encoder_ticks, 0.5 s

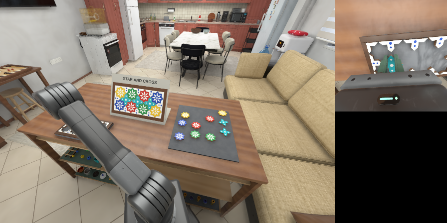R joints -43 65 35 0 79 67, 630 440 49, 0 0 -100, -41 -91 0, 18. Torso joints 342. Base. Camera -85 -16 633, 75 -16 -64, -21 -98 0
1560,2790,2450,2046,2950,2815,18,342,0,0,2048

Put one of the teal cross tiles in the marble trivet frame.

1562,2787,2454,2046,2947,2813,9,342,0,0,2048
